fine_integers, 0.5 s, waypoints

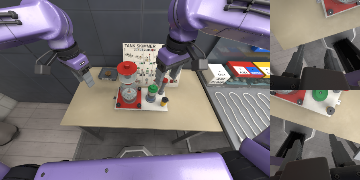R 371 -135 1111, 0 0 -100, 42 -91 0, 60. L 399 184 1083, -1 -1 -100, -57 -82 1, 44. Base. Head -3 54. Camera 123 -4 1384, 59 -3 -81, -5 -100 0
37104,-13458,111057,30661,6794,21,5972,39881,18354,108308,29874,-9357,-59,4396,0,0,0,-514,9427

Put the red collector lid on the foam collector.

done
